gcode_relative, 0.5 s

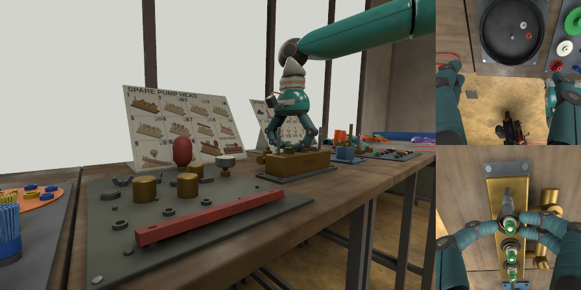R 454 -476 66, 1 0 -100, 100 0 1, 27, tips 0 -22 130, 12 22 130, -12 22 131. L 400 484 192, 0 0 -100, 0 -100 0, 126, tips 0 75 145, 12 -74 147, -12 -74 147. Base. Head -34 6. Camera 162 -52 125, 82 -56 -10, -57 -82 0

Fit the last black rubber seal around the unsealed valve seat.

T1 G91 G1 X0.1 Y0.0 Z-8.6 A0.0 B0.0 C0.0 S24.7
